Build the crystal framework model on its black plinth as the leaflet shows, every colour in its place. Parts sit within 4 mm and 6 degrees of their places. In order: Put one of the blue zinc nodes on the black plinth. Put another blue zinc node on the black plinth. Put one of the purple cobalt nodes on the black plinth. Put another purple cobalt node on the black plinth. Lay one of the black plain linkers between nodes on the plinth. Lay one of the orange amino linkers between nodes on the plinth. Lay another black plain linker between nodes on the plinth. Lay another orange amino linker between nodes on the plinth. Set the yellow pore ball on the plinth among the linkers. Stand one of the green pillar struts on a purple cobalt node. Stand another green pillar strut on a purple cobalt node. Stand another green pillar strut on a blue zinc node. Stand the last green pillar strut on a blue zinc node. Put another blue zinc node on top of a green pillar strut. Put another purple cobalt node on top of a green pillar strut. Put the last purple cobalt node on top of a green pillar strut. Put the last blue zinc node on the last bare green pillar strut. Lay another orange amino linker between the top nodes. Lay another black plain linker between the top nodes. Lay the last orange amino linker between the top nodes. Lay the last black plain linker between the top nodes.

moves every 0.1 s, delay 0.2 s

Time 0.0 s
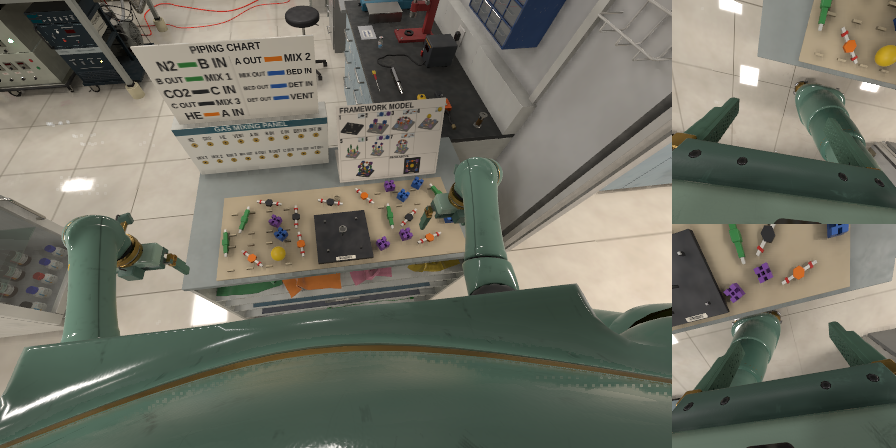C561 R575668343499600500599501512110e565610272 L390665305500600501599500511110e415610237

hold
R505503497500497500500 L499504500500503500500
R512507494500491500500 L497511499500508500500
R520513490500486500500 L496518499500513500500
R524516487500482500500 L495523498500517500500
R527518486500480500500 L494525498500519500500
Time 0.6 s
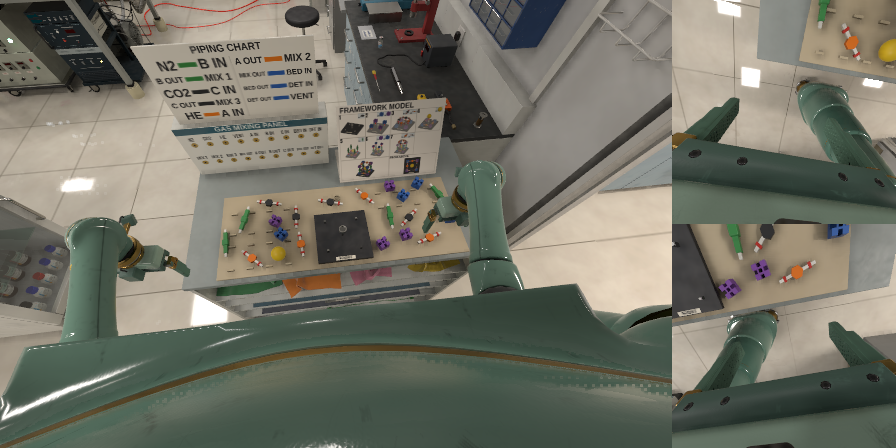C561 R579670342499600500598500520110e567610271 L389668305500600500600500504110e414609237

R528518486500480500500 L493525498500520500500
R528518486500480500500 L493525499500520500500
R528518486500480500500 L493526499500520500500
R528518486500480500500 L494524499500517500500
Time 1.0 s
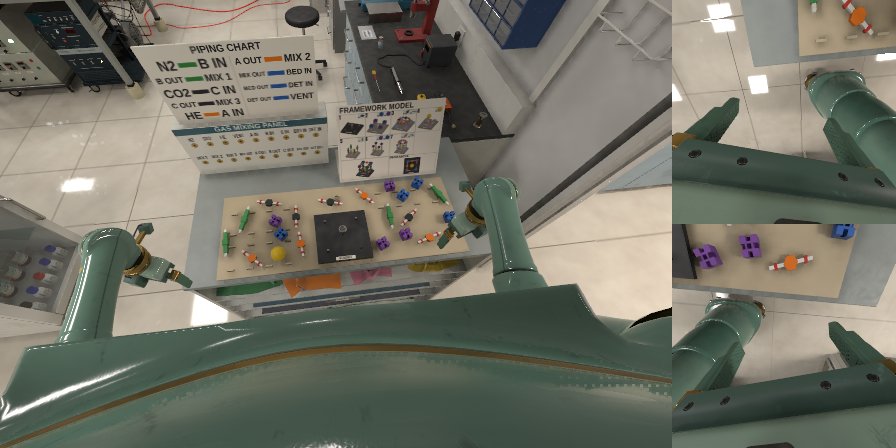C561 R589678336500600500588500547110e578610267 L387679305500600500597500476110e409608238

R528518486500480500500 L495519499501514500500
R525516488500482500500 L497512499501509500500
R521514489500485500500
R514509492500490500500 L500500500500501501500
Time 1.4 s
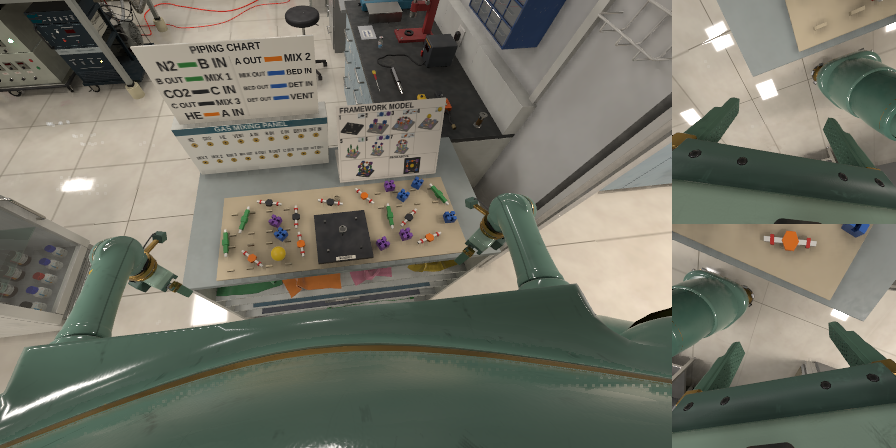C561 R601686331500600499571501570110e587607264 L384688305500600500589500454110e406606241

R506503496501495500500
L500500500500500500500
hold
R500500501
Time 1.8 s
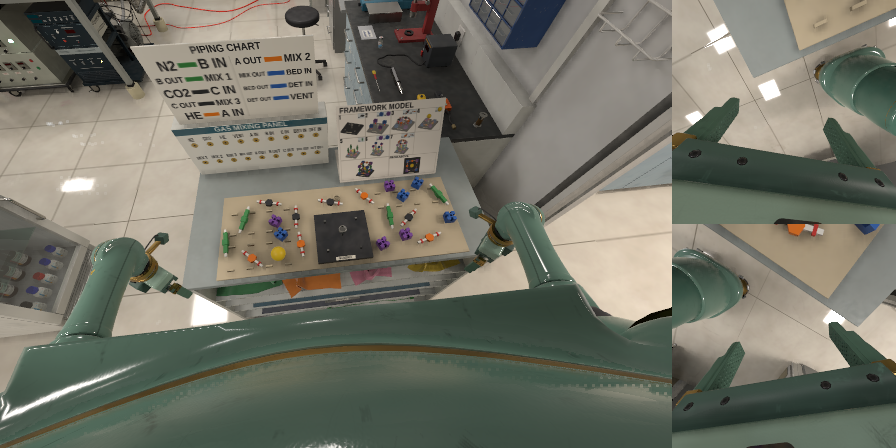C561 R606689328500600500562500579110e591606263 L384689305499600500588500452110e406606242

hold
L500499500
hold
hold
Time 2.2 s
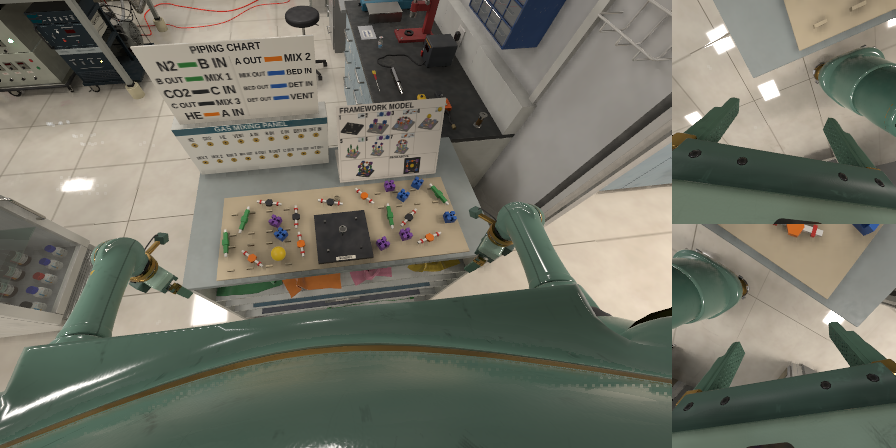C561 R606689328500600500562500579110e591606263 L384689305500600500588500453110e406606242

Re500504499 Le500504498
R500499500
Re501507497 Le499507496
Re501508497 Le499508496
R500500499e501510496 Le499510495
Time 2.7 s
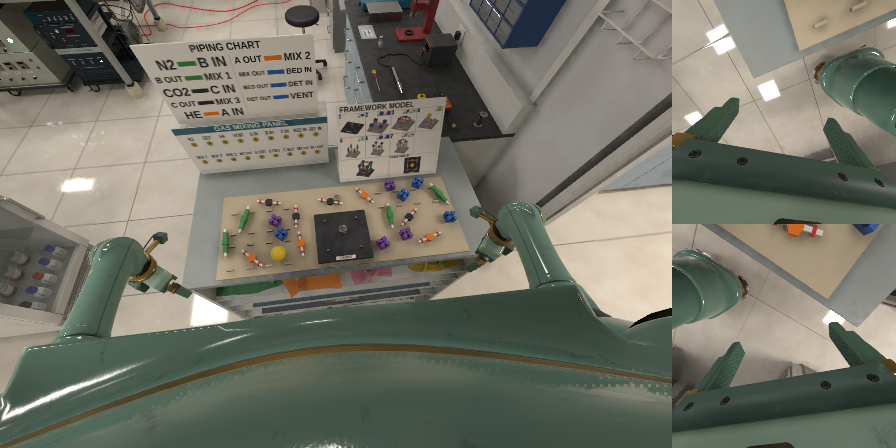C561 R606688328500600500562500578110e591606263 L384688305500600500588500453110e406606241

Re502509497 Le498509496
Re502510497 L500499500e498510496
Re502512497 Le498511496
Re502513497 Le498513496
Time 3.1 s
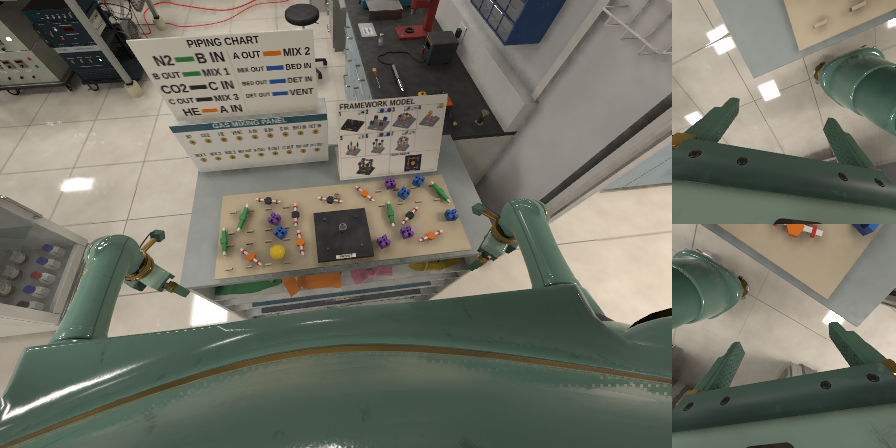C561 R606684328500600500562500578110e592606261 L384684305500600500588500453110e405606239

R500499500e502514497 Le498514496
Re502515497 Le498515496
Re502516497 Le497515496
Re502517498 Le497516496
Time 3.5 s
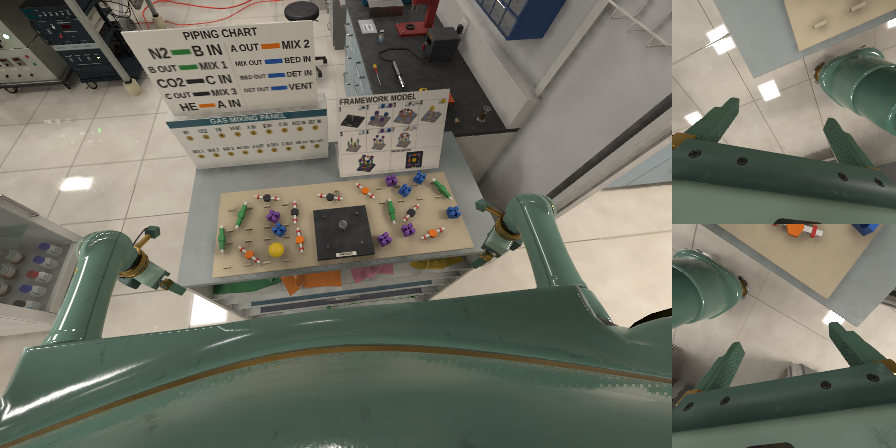C561 R606679328500600500562500579110e593606259 L384679304500600500588500453110e405606238

Re502518498 Le497517497
Re502518498 L501500500e498518497
R500500500e502519499 Le497519497
Re502520499 Le497519498
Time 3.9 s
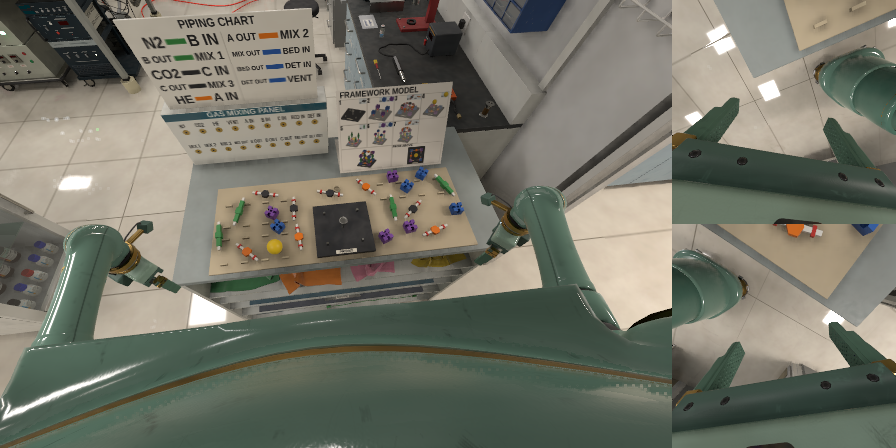C561 R606672328500600500562500579110e594606258 L384672304500600500588500453110e404605236

Re502521500 Le497520499
Re502521501 Le497520499
Re502521501 Le496520500
Re502521502 L500500501e496519500
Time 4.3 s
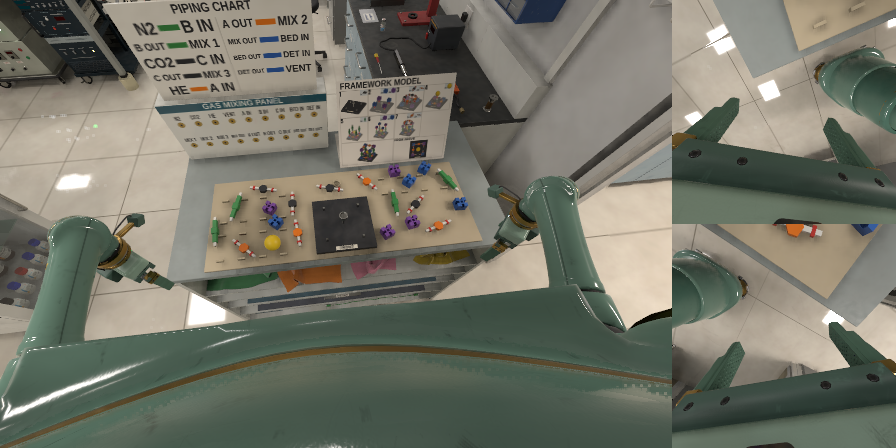C561 R606663328500600500562500579110e594606257 L385663304500600500588500453110e403605234

Re502520503 Le495519501
Re502520503 Le495519501
R499499500e503520504 L500499500e495519501
Re503520504 Le494519502
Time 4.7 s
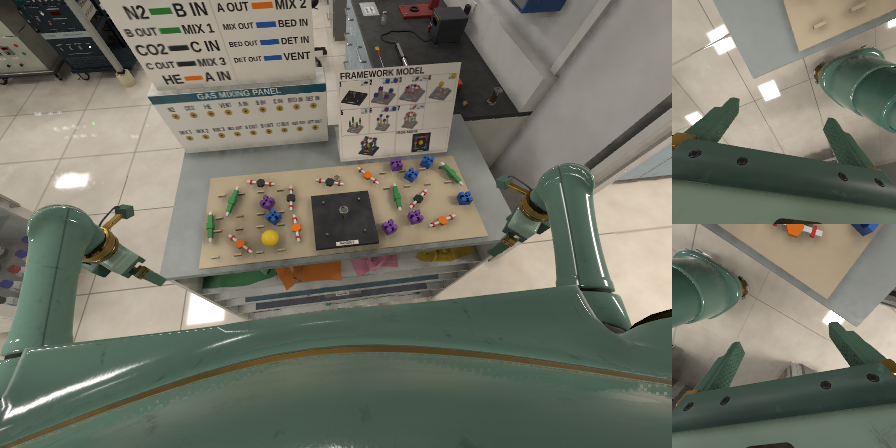C561 R606654328500600500562500579110e595605256 L385654304500600500588500453110e401604234

R500500500e504519505 Le493518502
Re505518505 Le492517502
Re507517505 Le490515502
Re509516505 Le488514502
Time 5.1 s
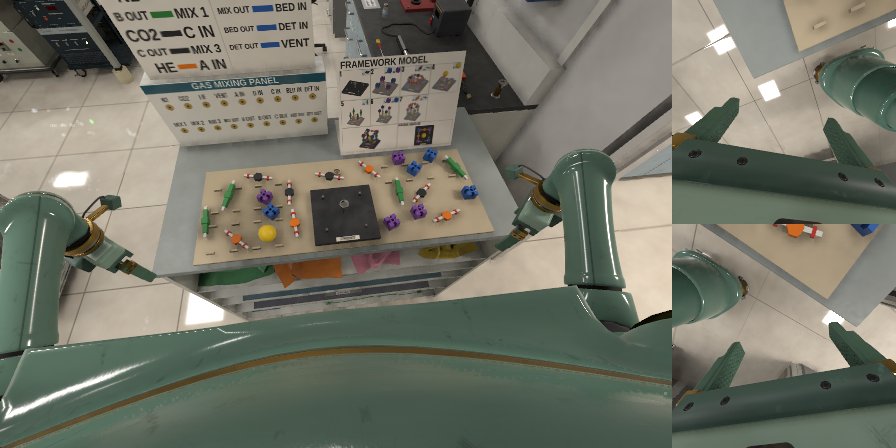C561 R606645327500600500562500579110e597605257 L385645304500600500588500453110e399602234

Re511515505 L500500500e487513502
R500500501e515512504 Le485511502
Re519509503 Le483508501
Re522506502 L499500501e482506501
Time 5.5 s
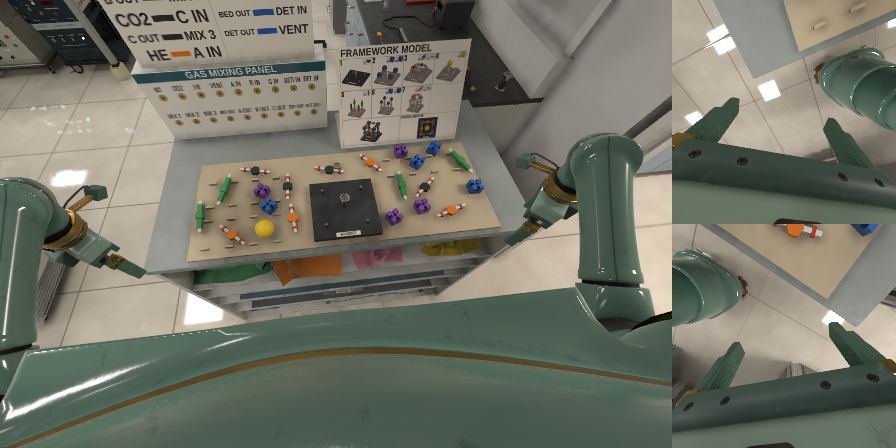C561 R606637327500600500562500579110e600604258 L385637303499600500588500453110e394600234

Re523504502 Le481505501
R501499500500501500500e523503502 Le481504500
R501499500e523502502 Le481503500
Re522501502 L500499500e481502500
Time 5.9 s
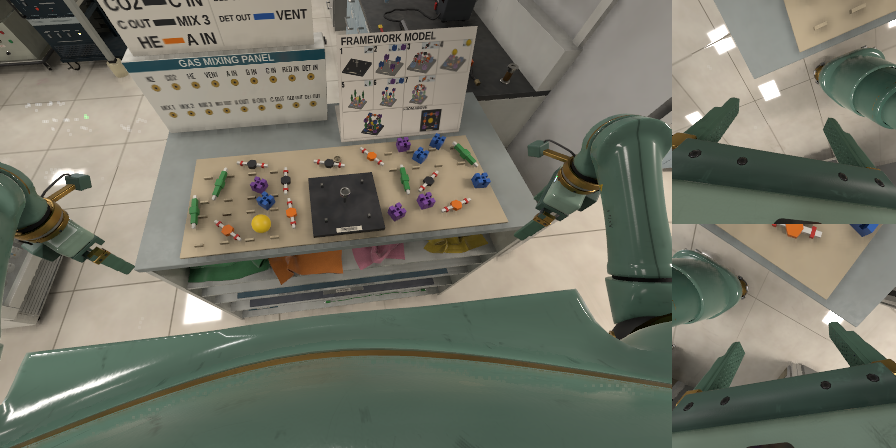C561 R606627326500600500562500579110e609597258 L385627302499600500588501453110e387593233

Re521500503 L500499500500500499500e482501501
Re519500503 Le483501501
Re518500503 Le484501501
Re517500503 Le485500501
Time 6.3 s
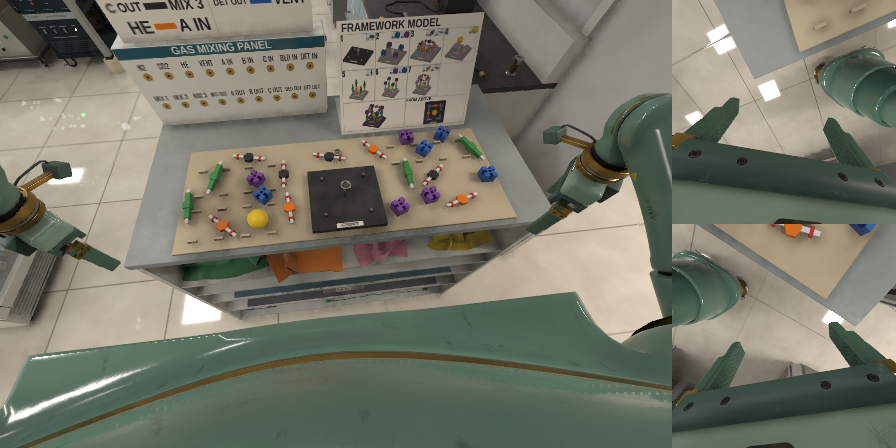C561 R606618324501600500562500578110e618588258 L385618301500600500588500452110e379585232

Re515500504 Le486500502
Re514500504 L500500500500500500500e487500502
Re513500504 Le488501502
R499500500e512500504 Le489501502
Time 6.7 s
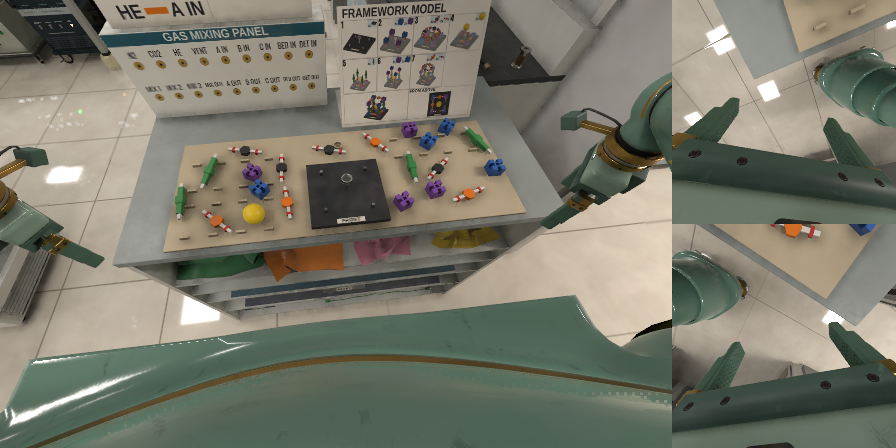C561 R607609323501600500562500578110e625579258 L385609299500600500588500452110e373576231

Re510500503 Le490500502
Re508500503 Le492500501
Re506501502 Le494500501
Re505501502 Le495501501
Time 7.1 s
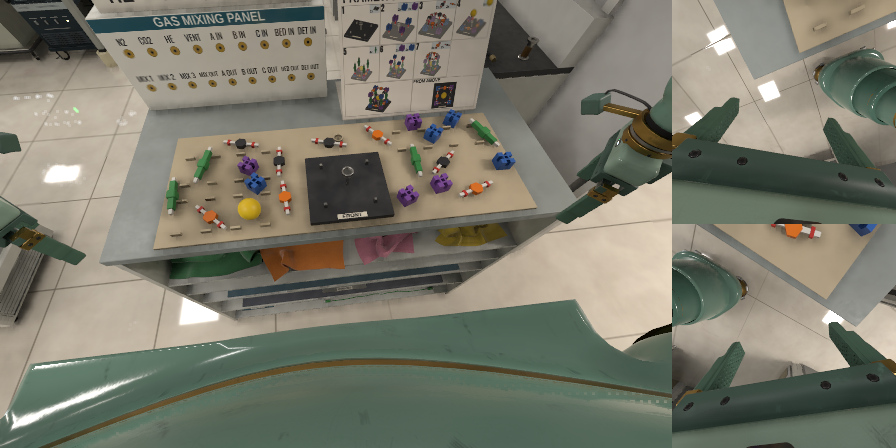C561 R607600320501600500562500578110e630570257 L385600297500600500588500452110e369567230

Re505501502 Le495501501
Re505501501 Le495501501
Re504501501 Le496500501
Re503501501 Le497500501
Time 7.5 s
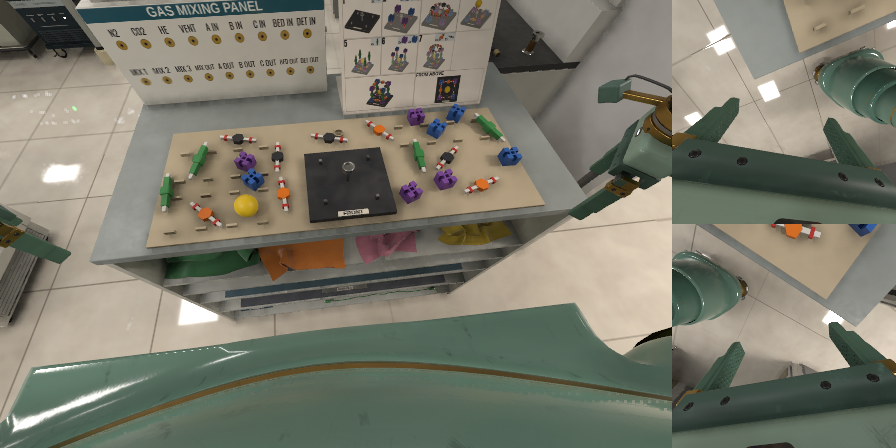C561 R607594319500600500562500578110e633564257 L385594295500600500588500452110e367562229

hold
Re502501501 Le498501500
hold
Re502501500 Le499501500
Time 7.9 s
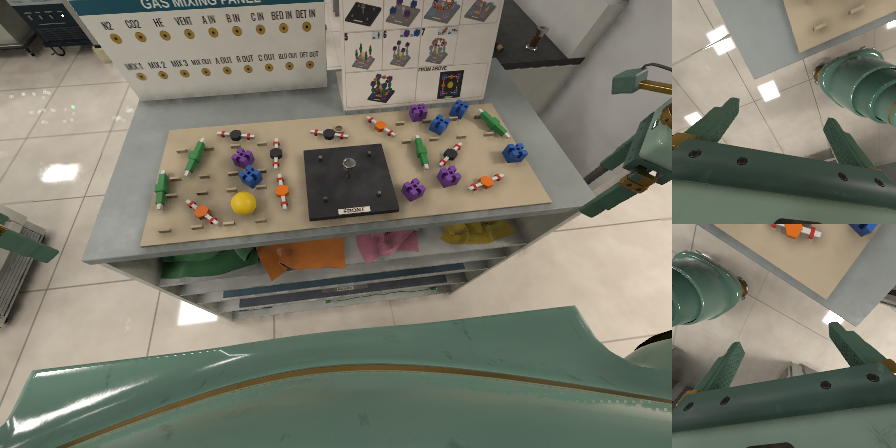C561 R607590318500600500562500578110e634561256 L386590294500600500588500452110e365558229

L500500500
hold
R500500500
hold
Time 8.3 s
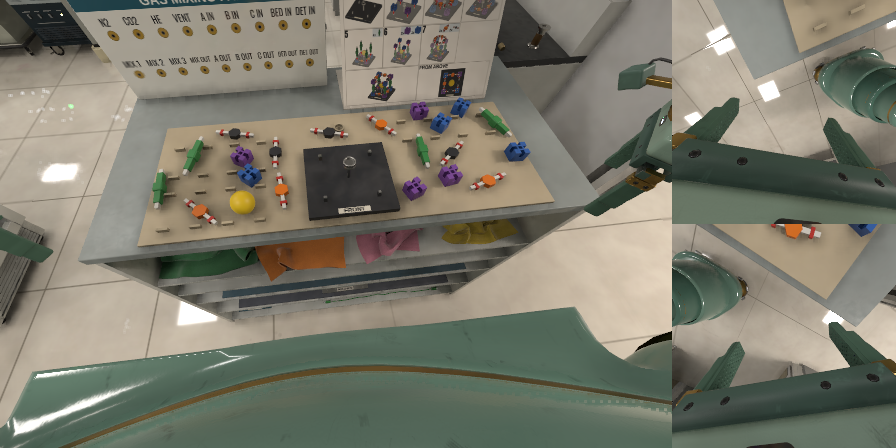C561 R607589317500600500562500578110e635559256 L386589294500600500588500452110e365556228

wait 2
B505495500
B512488500
B519481500
B524476500
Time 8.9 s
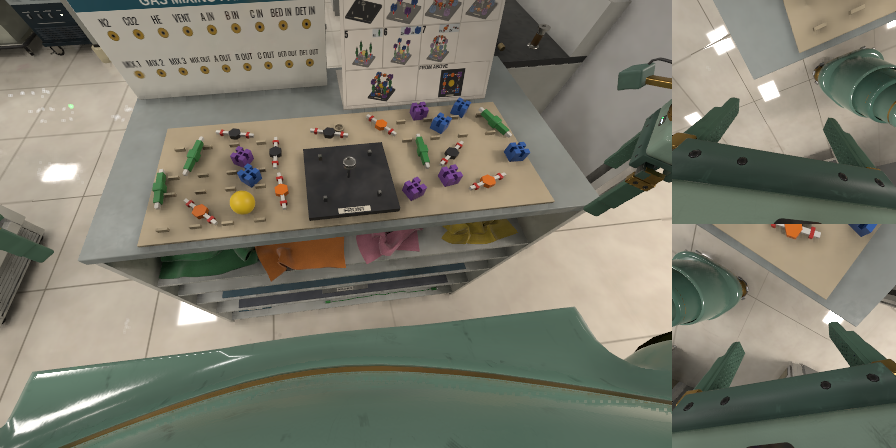C561 R607589317500600500562500578110e635559256 L386589294500600500588500452110e365556229

B527473499
B527472499
B525474500
B521478500
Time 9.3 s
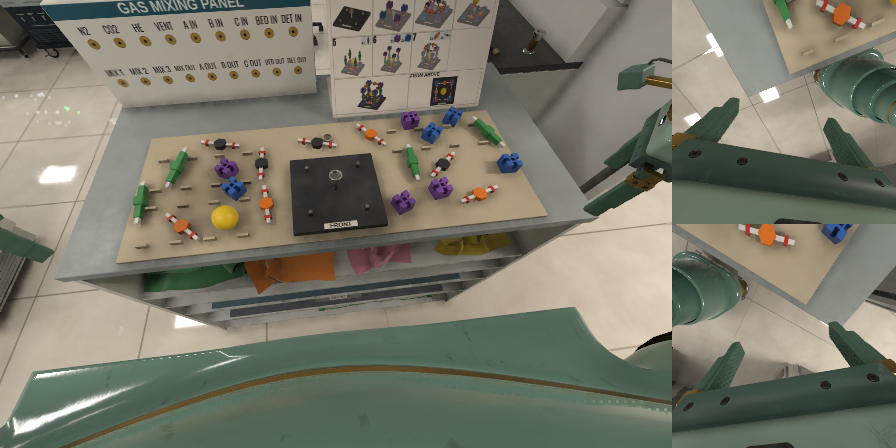C561 R607589317500600500562500578110e635559256 L386589294500600500588500452110e365556228

B515485500
B508493500
hold
hold
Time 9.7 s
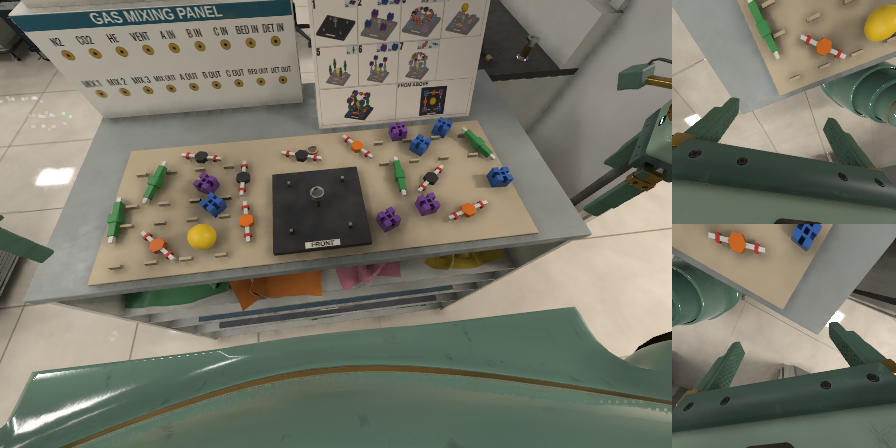C561 R607589317500600499562500578110e635559256 L385589293500600499588500452110e365556228

hold
hold
hold
hold
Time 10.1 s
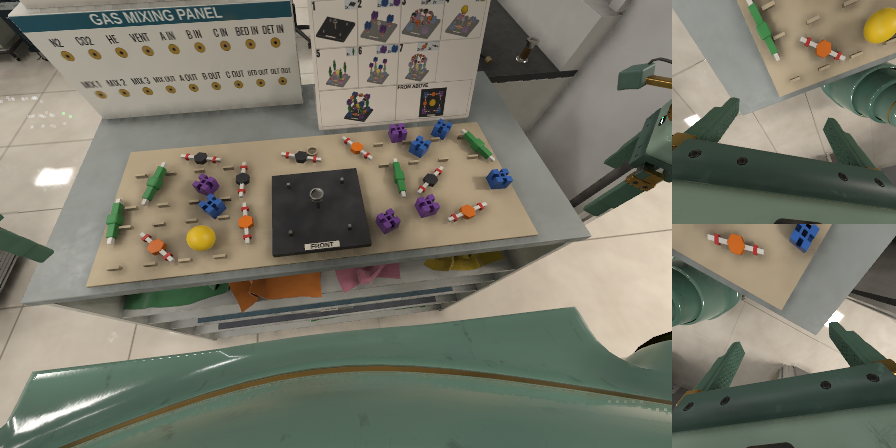C561 R607589317500600500562500578110e635559256 L386589294500600500588500452110e365556228

R497503505500504500460e501495504 L511504508500501500460e498493510
R495508512500509500460e501491509 L524509518500502500460
R493513519500514500460e500492513 L535515527500502500460
R491516523501517500470e496499518 L541519532500503500481
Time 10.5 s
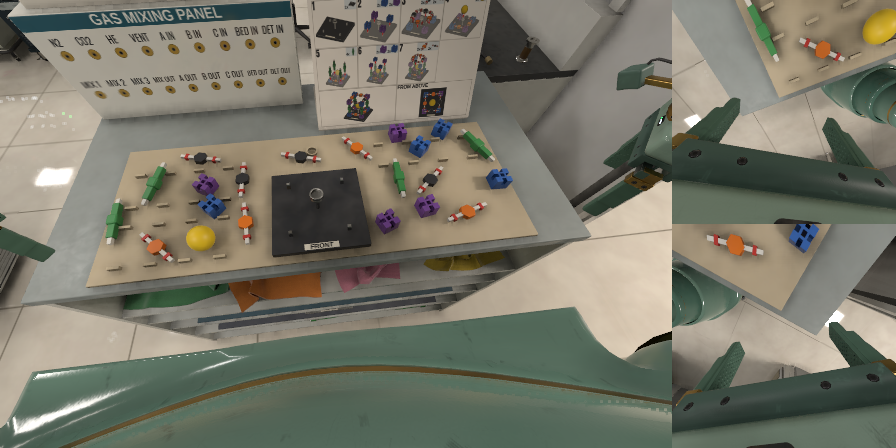C561 R607589318500600499564500577110e635558257 L387590295500600499588500452093e365555230

R490519524501518500500e492509521 L544522533501503500500
R489520524501518501500e489517522 L544523533501503500500e521525545
R489521524501518501500e486522522 L544525532501503499500
R489521524501518500500 L543527532501504499500e527523539
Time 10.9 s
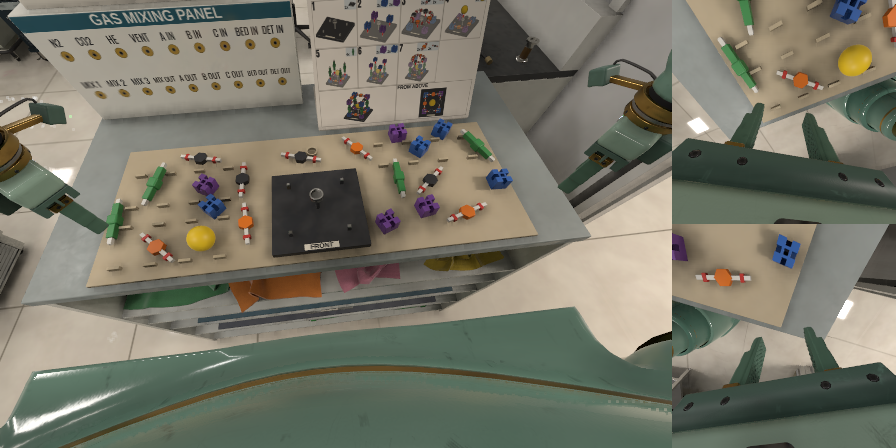C561 R603596326501600499579500561051e633557263 L403597307499600499586500449051e369564247

R489522524501518500500 L542529531501504500500e531523536
R489523524501518500500 L541529530501503500500
R489524524501518500500 L536526525501502500500
R490524523501518500500 L527521519501502500500
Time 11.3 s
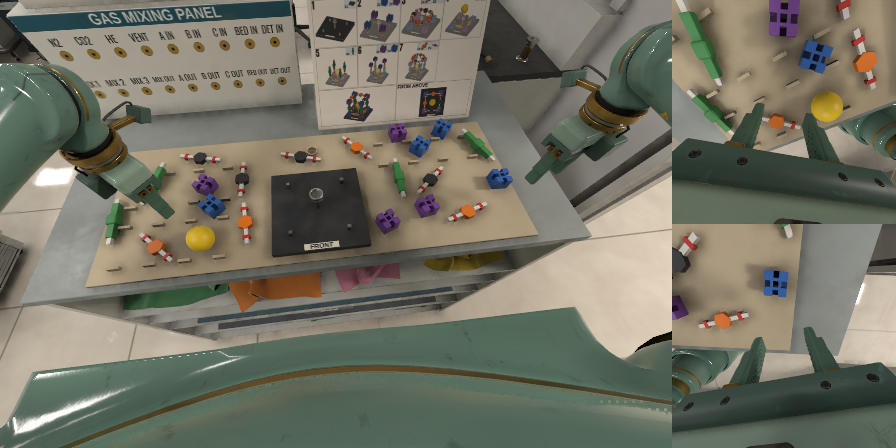C561 R599604336500600499592500539051e627566272 L420608320500600499583500445051e380573263

R491521519501515500500 L515512511
R492516515501512500500 L506505504
R495509508
hold
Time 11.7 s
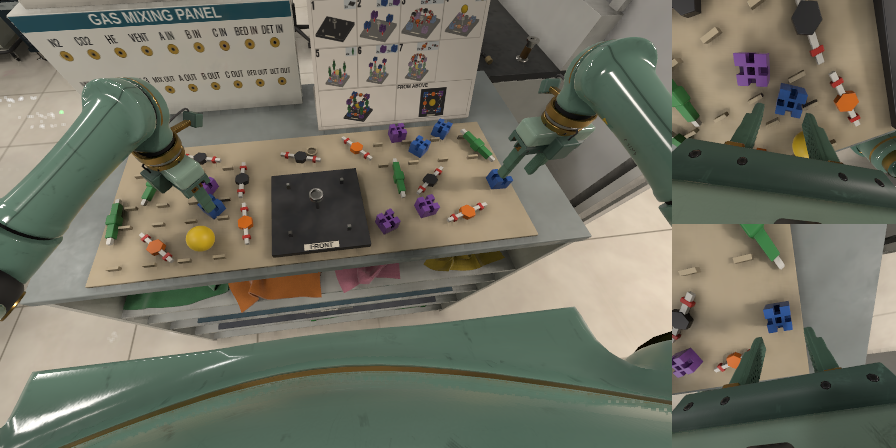C561 R594614345500600499599500516051e619573279 L431616328500600499582500442051e391580271

hold
hold
hold
L502501501
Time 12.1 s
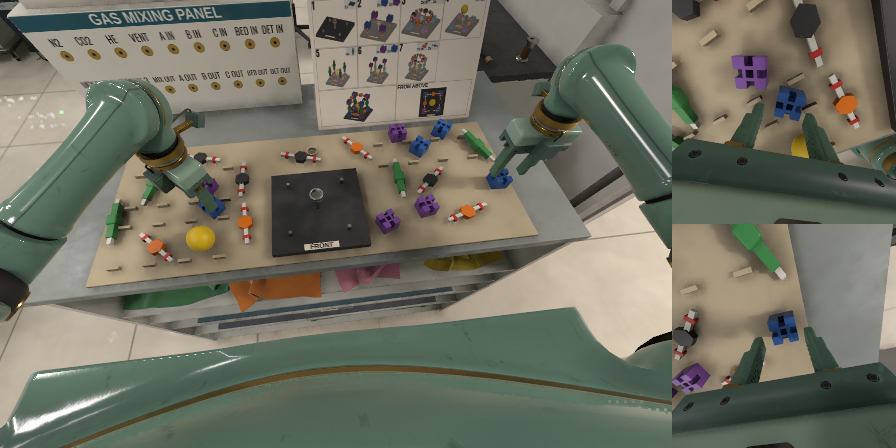C561 R593617348500600500599500510051e617575281 L431617328500600500582500442051e391580271

L505503501
L506504502
L505504501
L503508501
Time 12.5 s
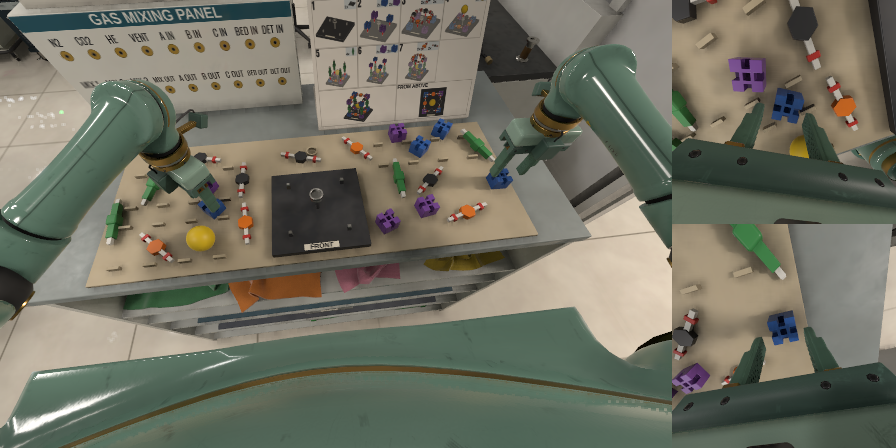C561 R593617348500600500599500510051e617575281 L433618329500600500582500442051e392581272

L501512500
L500511499e506511495
L500507499
L500505499
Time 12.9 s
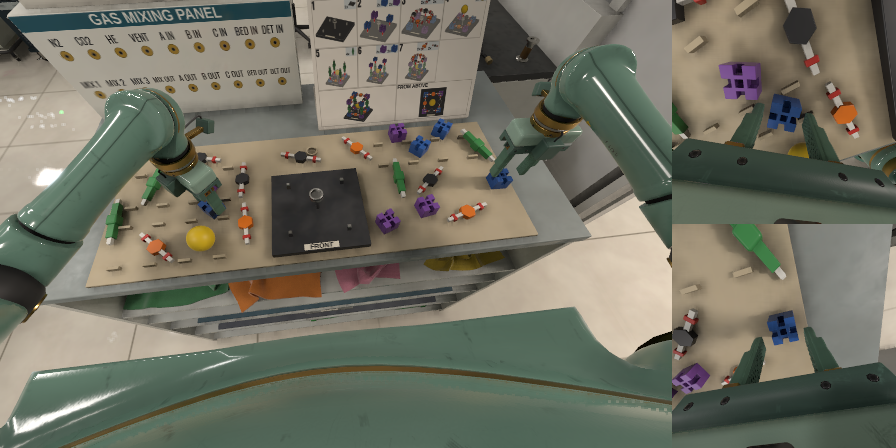C561 R593617348500600500599500510051e617575281 L434621329500600500582500442051e394583271

L500503500500500500460
L500501500500500500460
L500500500500500500460
hold
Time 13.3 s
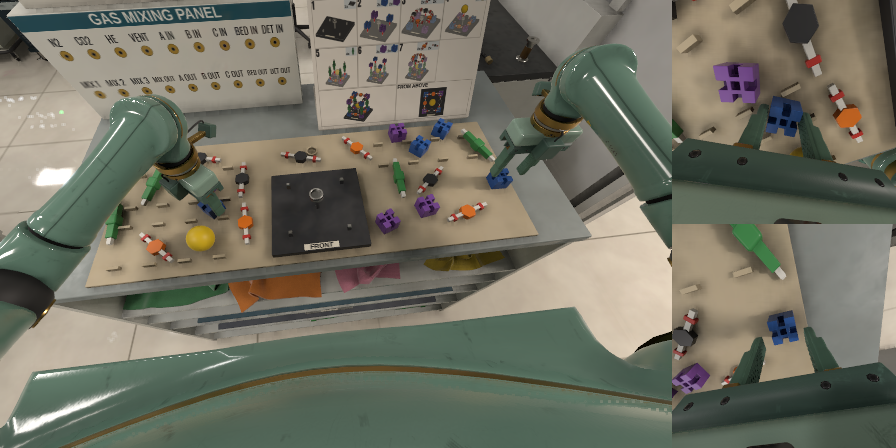C561 R593616348500600500599500510051e618575281 L434623329500600500582500442035e395585270

L500498499
L501487499
L504475498500498500500
L517473494500492500500
L531479488500485500500
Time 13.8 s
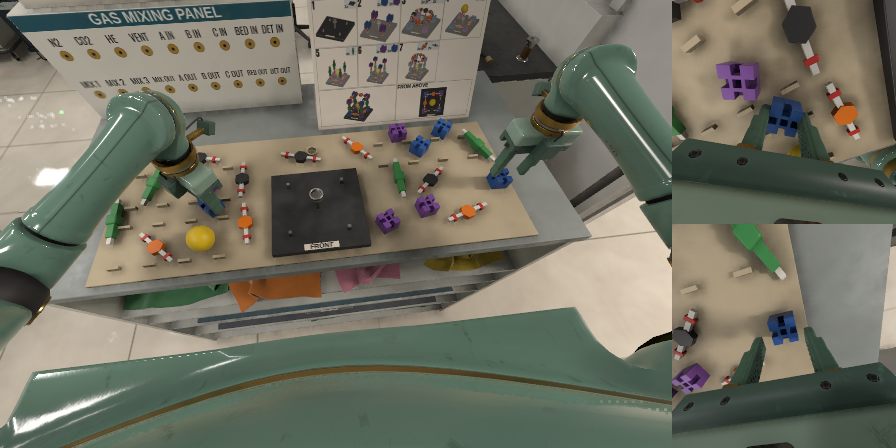C561 R593617348500600500599500510051e618575281 L434620329500600500582500443035e395584271

L542487484500480500500e507489517
L548492481500477499500e513492518
L550496480500476499500e518493520
L550497481500476500500e521493522
